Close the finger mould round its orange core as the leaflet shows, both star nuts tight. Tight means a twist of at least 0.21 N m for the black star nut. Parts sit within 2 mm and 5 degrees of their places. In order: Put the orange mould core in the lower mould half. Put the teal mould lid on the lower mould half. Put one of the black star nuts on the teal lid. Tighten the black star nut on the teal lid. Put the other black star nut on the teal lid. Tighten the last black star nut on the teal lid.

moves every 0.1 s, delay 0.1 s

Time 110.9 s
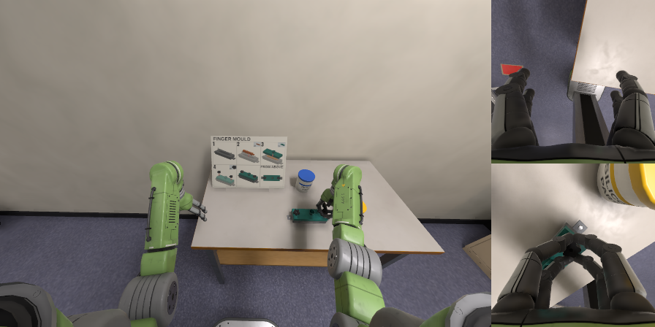C542 R595679354500600500562500421000t519495645i518507646m482506646r482495646e568621282 L440659335500600500599500515126t518574647i518426647m482426647r482574647e449622263

R498500499500555500500i501483492m501480489r501520489
R498500500500556500500
R498500500500556500500
R499500500500556500500
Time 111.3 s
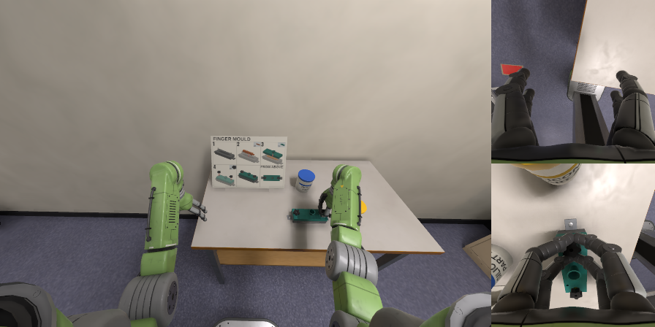C542 R595679354500600500483500401000t519495645i518507646m482506646r482495646e568625282 L440659335500600500599500515126t518574647i518426647m482426647r482574647e449622263

R499500501500556500500
R499500501500556500500
R499500501500556500500
R500500501500556500500
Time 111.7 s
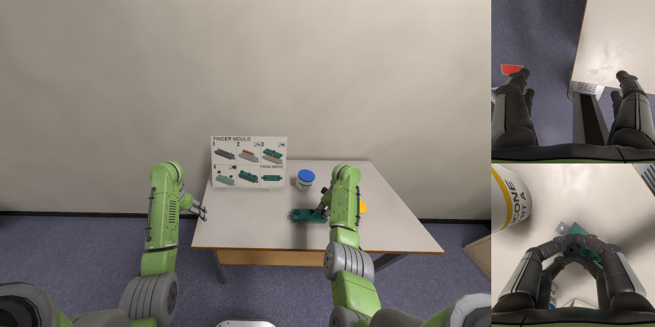C542 R595679354500600500416500446000t519495645i518507646m482506646r482495646e568628283 L440659335500600500599500515126t518574647i518426647m482426647r482574647e449622263

R500500501500556500500
R500500501500556500500
R501500501500555500500
R501500501500555500500e502501503
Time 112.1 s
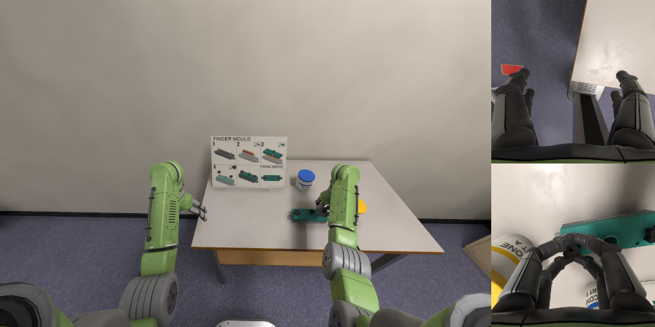C542 R594679355500600500403500526000t519495645i518507646m482506646r482495646e568631284 L440659335500600500599500515126t518574647i518426647m482426647r482574647e449622263

R502500501500556500500i501483491m501479489r501520489
R502500500500556500500
R502500500500556500500
R502500500501556500500t499510495i501483492m501480490r501520490
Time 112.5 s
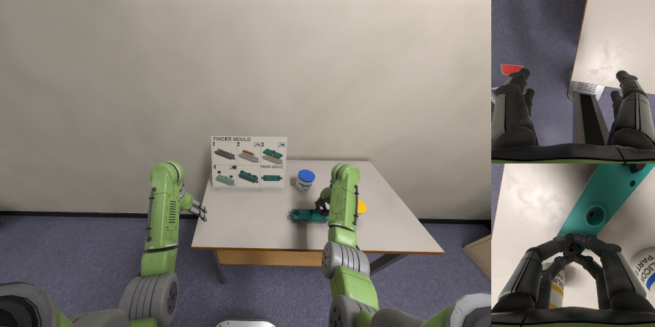C542 R595679355500600500454500589000t519495645i518507645m482505645r482495646e569632285 L440659335500600500599500515126t518574647i518426647m482426647r482574647e449622263

R502500499501556500500i501483492m501480490r501520490
R502500498500556500500t499511494i500482491r500520489
R502501498500554500500
R501501498500544500500
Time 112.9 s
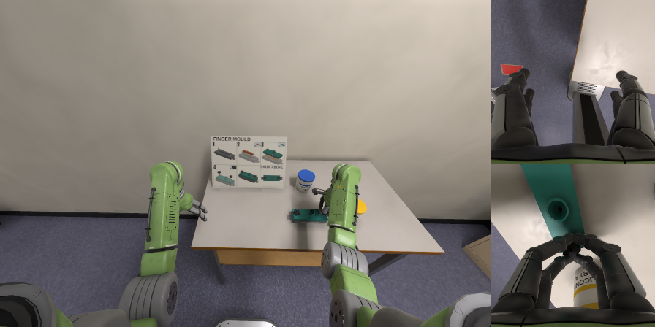C542 R596679355500600500535500594000t519495645i518506646m482505646r482495646e569635285 L440659335500600500599500515126t518574647i518426647m482426647r482574647e449622263

R501500498500532500500
R500500498500517500500
hold
hold
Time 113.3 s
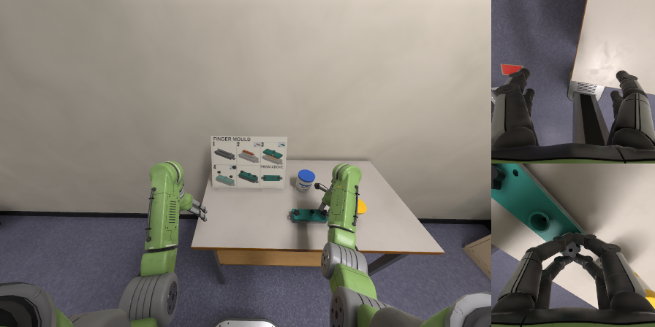C542 R596679355500600500569500573000t519495645i518506645m482505646r482495646e569636285 L440659335500600500599500515126t518574647i518426647m482426647r482574647e449622263

R500501498500500501500
Rt499505497i500490494m500488493r500512493
Rt499493500i500504499m500503498r500497498
Rt499485502i500513501m500514501r500486501
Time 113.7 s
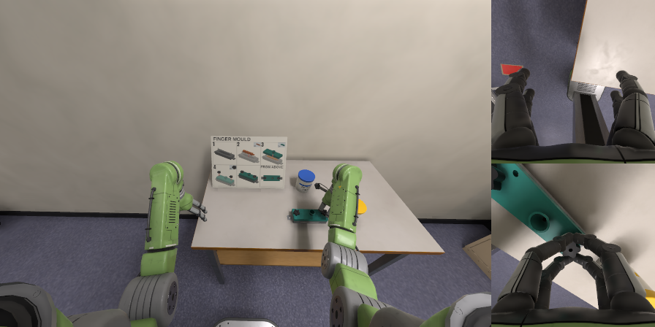C542 R596679355500600500569500573000t520495645i518506645m482505646r482495646e569636285 L440659335500600500599500515126t518574647i518426647m482426647r482574647e449622263

R500500499t499485501i500515501m500516501r500484501
Rt499488501i500513502m500516502r500485502
Rt499492501i500506501m500507501r500494501
Rt500498500i500501500m500501500r500499500
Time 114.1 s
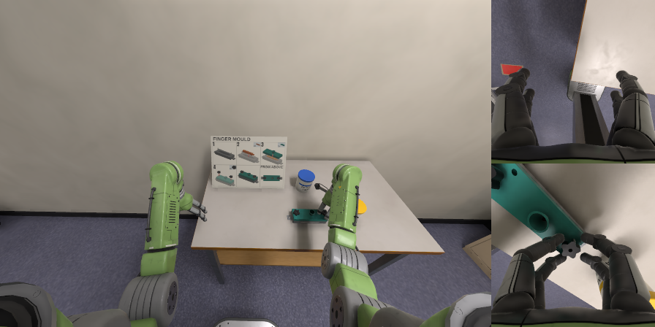C542 R596680355500600500569501573026t518479646i518521646m482521646r482479647e569636285 L440659335500600500599500515126t518574647i518426647m482426647r482574647e449622263

R499498499501496500500t500502500i500499500
R499498498501477500500
R498498498500456500500
R498497498500445499500
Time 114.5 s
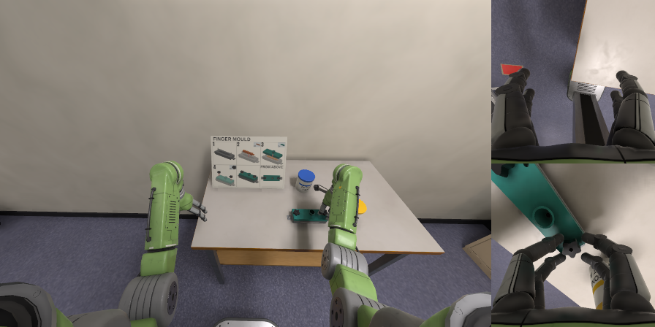C542 R596679355499600500550500587025t518479646i518521647m482521646r482479647e569636284 L440659335500600500599500515126t518574647i518426647m482426647r482574647e449622263

R498496499500443499500
R499498498500443500500
R499499499500443500500
R500499499500443500500
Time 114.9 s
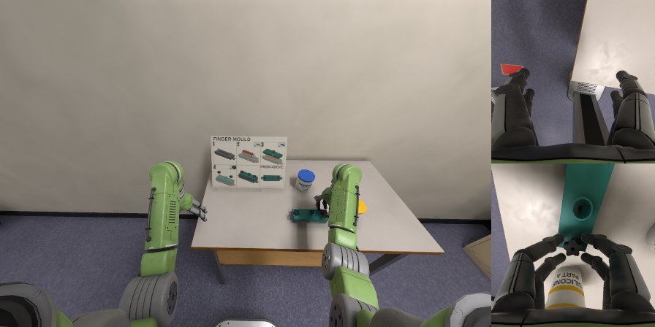C542 R595679354500600500468500595025t518480646i518521647m482521646r482479647e569634284 L440659335500600500599500515126t518574647i518426647m482426647r482574647e449622263

R500499499500443500500
R500499499500443500500
R499499499500443500500
R499499499500443500500
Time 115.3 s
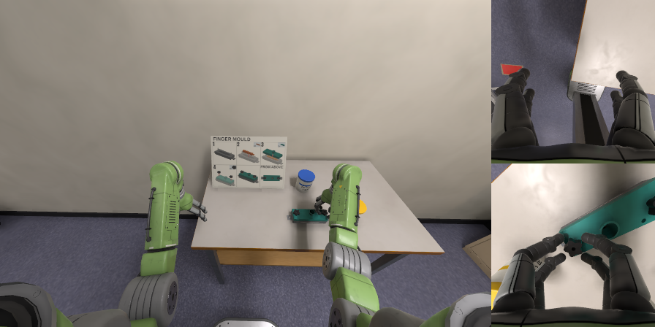C542 R595679354500600500408500538025t518480646i518521647m482521646r482479647e569632284 L440659335500600500599500515126t518574647i518426647m482426647r482574647e449622263

R500499499500444500500
R499499499500444500500
R500499499500443499500
R500499498500443500500
